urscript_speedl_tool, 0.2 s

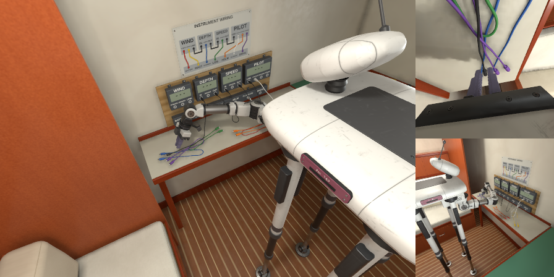R -262 852 872, -44 87 -22, 43 -1 -90, 14. Base. Camera 1705, -7 68 73, 99 11 0

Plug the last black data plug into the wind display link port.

speedl(in_tool([-0.001, -0.004, 0.012, 0.00, 0.00, 0.00]), a=5)
rq_move(222)
set_base([0.000, 0.000, 0.00])
